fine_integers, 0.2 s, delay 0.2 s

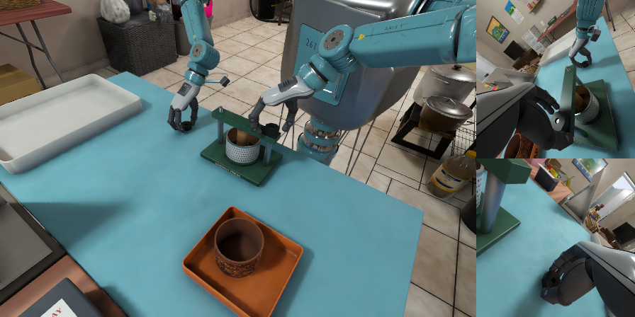R 520 -176 18, 0 0 -100, 98 19 0, 31, tips 15 21 125, 21 67 126, 4 67 125. L 422 103 148, 0 0 -100, -85 53 0, 52, tips 16 -13 125, 21 -80 125, 4 -81 125. Base. Camera 806 447 517, -46 -56 -69, -80 59 6
52023,-17587,1760,-19956,-24257,60,3101,1507,2098,12456,2134,6655,12599,411,6743,12545,42164,10262,14836,-15152,27498,-31,5207,1646,-1349,12451,2127,-8038,12544,398,-8074,12541,0,0,0

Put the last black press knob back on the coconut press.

52029,-17600,2121,-19958,-24256,62,1503,1694,4262,11870,2038,5139,12164,402,6023,12314,42293,11372,17868,-15513,27297,-18,5241,1568,-1324,12450,2124,-8060,12545,404,-8080,12548,0,-2,1
